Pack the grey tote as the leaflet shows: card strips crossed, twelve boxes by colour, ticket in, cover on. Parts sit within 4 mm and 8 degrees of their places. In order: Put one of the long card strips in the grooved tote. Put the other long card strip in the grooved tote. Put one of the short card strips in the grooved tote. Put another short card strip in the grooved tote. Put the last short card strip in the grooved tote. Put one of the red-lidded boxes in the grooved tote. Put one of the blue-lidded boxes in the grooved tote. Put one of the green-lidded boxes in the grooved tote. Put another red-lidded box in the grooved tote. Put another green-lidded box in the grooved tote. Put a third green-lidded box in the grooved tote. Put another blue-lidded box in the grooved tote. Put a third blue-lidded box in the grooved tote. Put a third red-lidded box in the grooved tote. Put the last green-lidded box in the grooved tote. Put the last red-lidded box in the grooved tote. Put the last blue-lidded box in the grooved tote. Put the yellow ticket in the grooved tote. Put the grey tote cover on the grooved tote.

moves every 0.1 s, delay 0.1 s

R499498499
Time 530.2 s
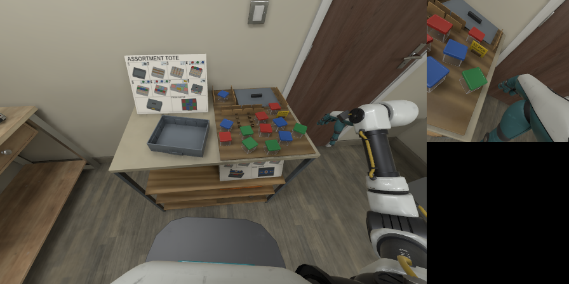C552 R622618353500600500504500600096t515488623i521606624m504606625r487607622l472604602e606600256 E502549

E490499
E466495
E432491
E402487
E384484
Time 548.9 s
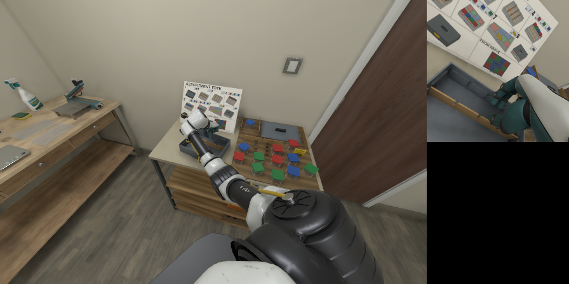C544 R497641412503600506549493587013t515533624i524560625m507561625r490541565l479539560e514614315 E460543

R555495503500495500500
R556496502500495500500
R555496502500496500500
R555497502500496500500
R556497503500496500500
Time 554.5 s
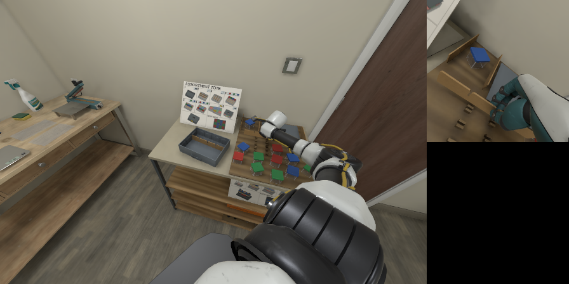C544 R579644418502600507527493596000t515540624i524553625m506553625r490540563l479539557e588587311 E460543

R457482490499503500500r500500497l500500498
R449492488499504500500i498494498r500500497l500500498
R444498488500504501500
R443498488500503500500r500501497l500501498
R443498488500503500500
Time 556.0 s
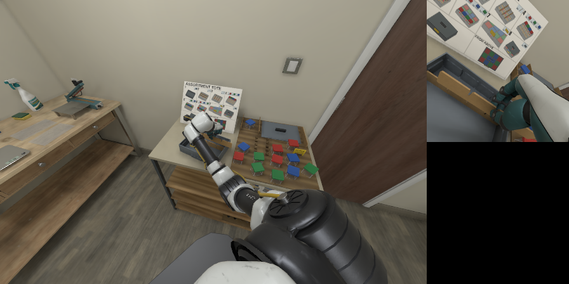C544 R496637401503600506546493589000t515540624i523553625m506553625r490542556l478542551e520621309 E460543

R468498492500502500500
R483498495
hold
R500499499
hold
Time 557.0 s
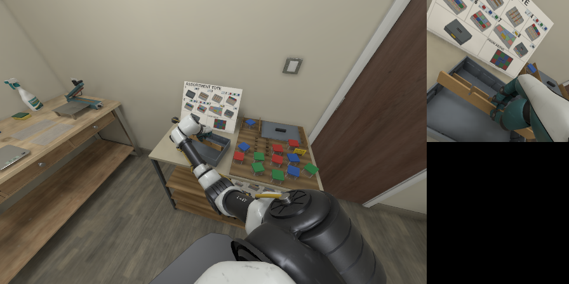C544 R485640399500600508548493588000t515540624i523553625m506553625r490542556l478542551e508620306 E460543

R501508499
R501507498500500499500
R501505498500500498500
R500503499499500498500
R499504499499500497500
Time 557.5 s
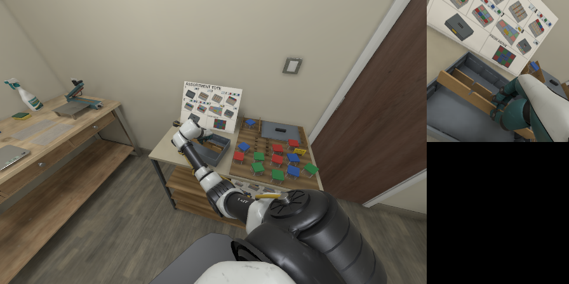C544 R485645399501600508548493588000t515540624i523553625m506553625r490542556l478542551e509621304 E460543

R498506500499500497500
R498510499
R499511499
R500508498
hold
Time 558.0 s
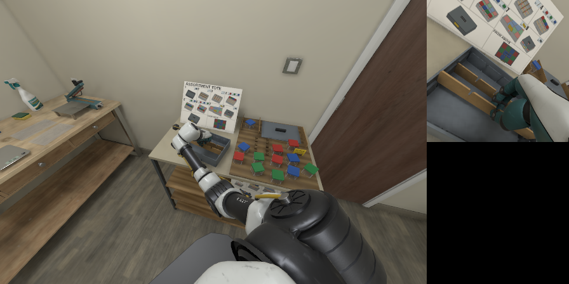C544 R485650399504600506548493588000t515540624i523553625m506553625r490542556l478542551e508621304 E460543

hold
hold
R500504499
R500511499
R500514499
R499512499
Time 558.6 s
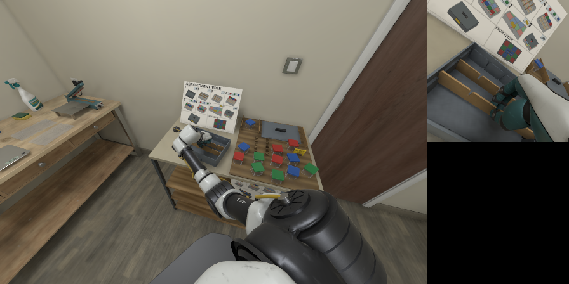C544 R485654399504600506547493588000t515540624i523553625m506553625r490542556l478542551e508622304 E460543

R499507499
hold
hold
hold
hold
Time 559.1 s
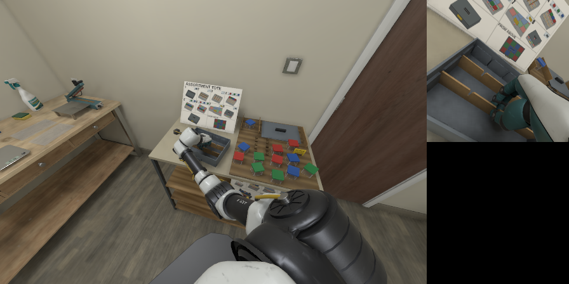C544 R485657399504600506547493588000t515540624i523553625m506553625r490542556l478542551e508622303 E460543

hold
R501499498
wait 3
Rt500505498i500498499m500497498
Rt500499500i500499500m500499500
Rt500498500i500502500m500502500
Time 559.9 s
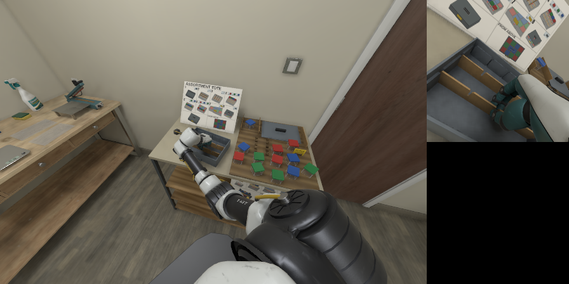C544 R485657399504600506547493588000t515540624i524553625m506553625r490542556l478542551e508622303 E460543

Rt500496500i500504500m500504500
Rt500494500i500507500m500508500r500499502l500499501
Rr500497503l501498505
Rt500498500r500499506l500499503
Rm500501500r500500504l501499505
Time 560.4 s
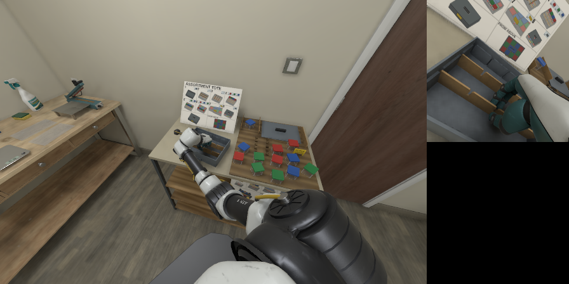C544 R485658399504600506547493588012t515533624i524560625m507560625r490541558l478541553e508622303 E460543

R500492499r500500503l500500503
R500482499r500500502l500500502
R500470499r500500502l500500502
R501461499500501499500r500500502
R512462500501504500500r500500502
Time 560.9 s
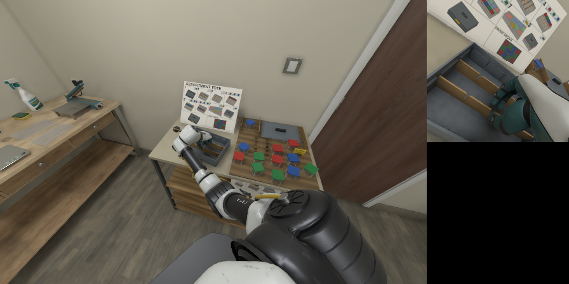C544 R485651399504600506547493588014t515533624i524561625m507561625r490540563l478540558e508621304 E460543

R530472502502510501500r500500502l501499501
R546485503503514502500
R553492504503516502500
R554495504503517502500
R554497503503518502500
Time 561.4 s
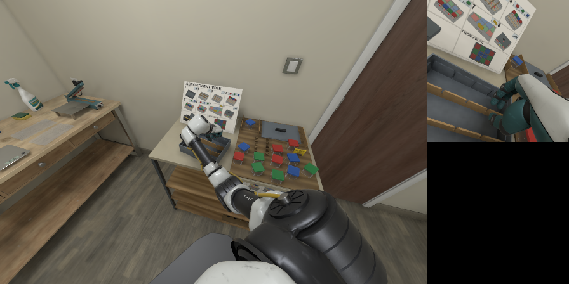C544 R502639401503599510563491577014t515533624i524561625m507561625r490540566l479539559e518621309 E460543

R553497503503517501500
R554496503503517501500
R554496503504517502500
R554497503504517502500
R554497504503517502500
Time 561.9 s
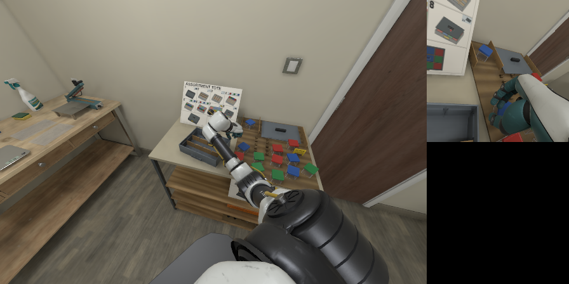C544 R531639404503599515584489553014t515533624i524561625m507561625r490540566l479539559e539619312 E460543

R554496504503518501500
R553496504503518501500
R553497503503517502500
R554497503504517502500
R553496503504517502500
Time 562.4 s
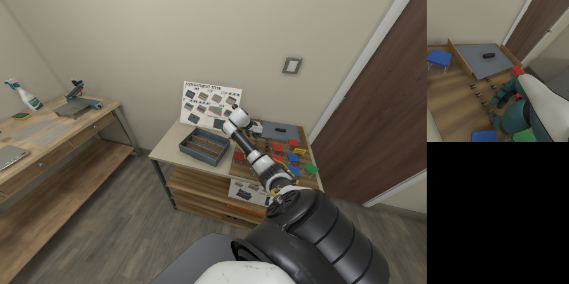C544 R559638406505598519597491523014t515533624i524561625m507561625r490540566l479539559e557611316 E460543

R547496503503515501500
R537497502502512501500
R523497501501508501500
R509497500501503500500
R501498499
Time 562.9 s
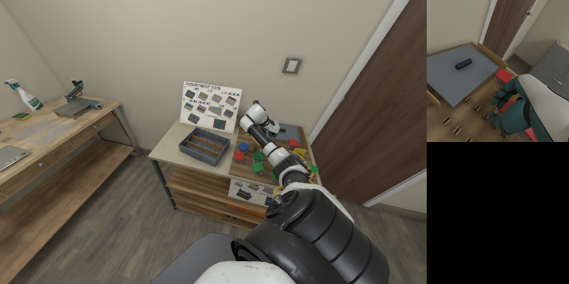C544 R581638408507597522600493498014t515533624i524561625m507561625r490540566l479539559e566602318 E460543

hold
hold
B502497498
B506489491
B513477481
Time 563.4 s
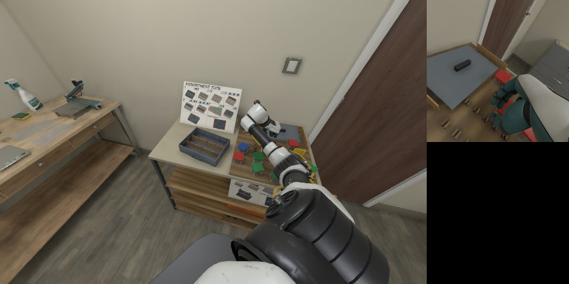C544 R582637409507597523600493498014t515533624i524561625m507561625r490540566l479539559e567602318 E460543

B519465471
B524455463
B526449459
B528446456
B528447457
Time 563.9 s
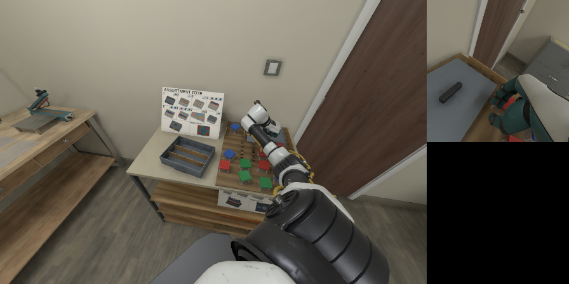C544 R583638409507597522600493498014t515533624i524561625m507561625r490540566l479539559e567602318 E460543

B526451459
B522458465
B518467472
B512478482
B505490492
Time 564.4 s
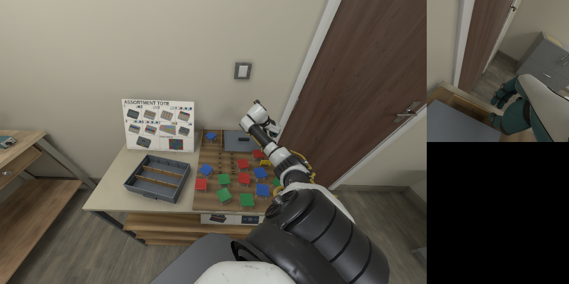C544 R581638407507597522600493498014t515533624i524561625m507561625r490540566l479539559e566602316 E460543

hold
hold
hold
hold
hold
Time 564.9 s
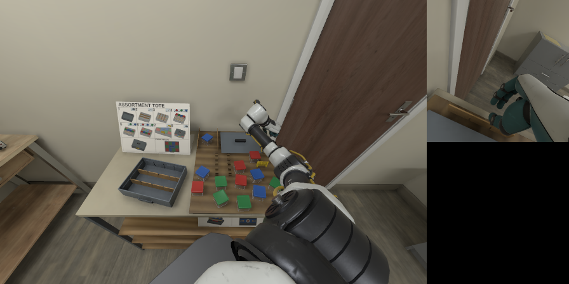C544 R582637409508597523600493498014t515533624i524561625m507561625r490540566l479539559e567602319 E460543

hold
hold
hold
hold
hold
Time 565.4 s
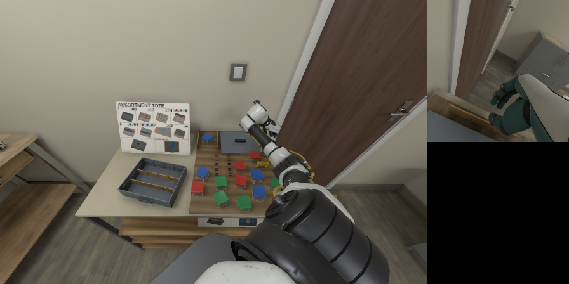C544 R582638408507597522600493498014t515533624i524561625m507561625r490540566l479539559e566602318 E460543

R499507499
R498517500
R497523500
R497524500500499500500
R498525499
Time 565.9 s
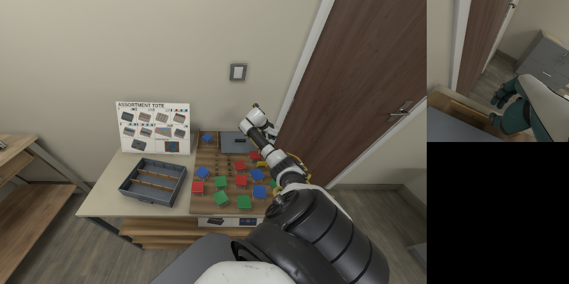C544 R581644409507597522600493498014t515533624i524561626m507561625r490540566l479539559e563605317 E460543

R499523498
R500518498
R500513498
R499507499
hold
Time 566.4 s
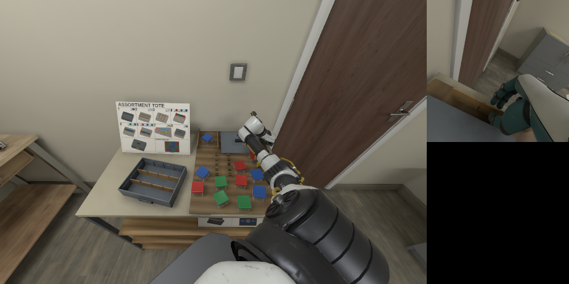C544 R581656409507597522600493499014t515533624i524561625m507561625r490540566l479539559e559609317 E460543

hold
hold
Rt500503501i500495500m500495500
hold
Rt500504500i500494500m500494500
Rt500506500i500494500m500494500
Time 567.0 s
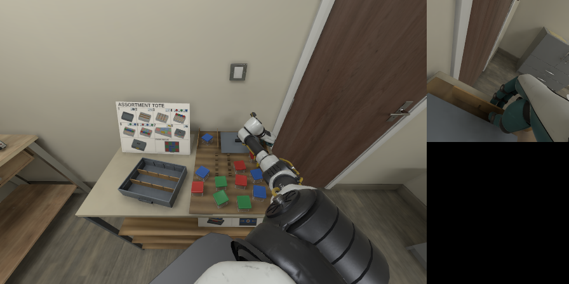C544 R581657409507597522600493499008t515535625i524557626m507558626r490540566l479539559e558609317 E460543

Ri500494500m500494500
hold
Rt500505498i499497498m499498498
Rt501510496i498496498m499497497r500500498l500500498
Rt501513495i498495498m499495497r500500497
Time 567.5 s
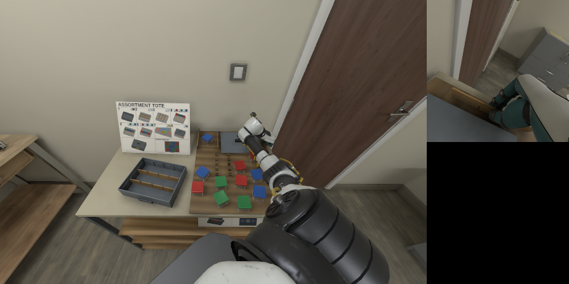C544 R581656409507597522600493499000t515537625i524552626m506553626r490540566l479539559e558609317 E460543

Ri499495498r500500497l501500497
R500491498i499493497m500494497r500500497
R500478498r500500497l501501498
R500465499r500500497l500500498
R498457498500499500500
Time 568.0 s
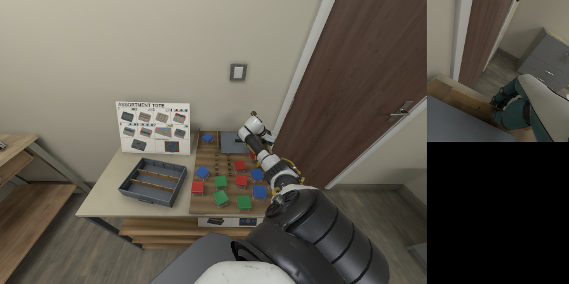C544 R581653409507597522600493499000t515539624i524552625m506553625r490540561l479540556e560608317 E460543

R493461496500495500500r500501497l500500498
R484474492500488500500
R477487490500483500500t502512496r500501498l500501498
R474494489500481500500
R472497489500480501500r499501499l500501498
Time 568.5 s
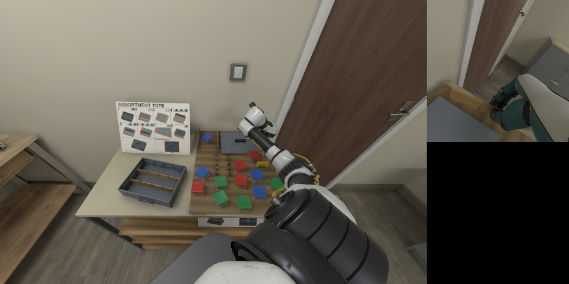C544 R575638407504597524599493514000t515539624i524552625m507553625r490541558l479540553e572603314 E460543

R472498489500480501500
R472499489500481500500
R473499490499481500500r500501499l500501500
R473499490499480500500
R473498490500480501500
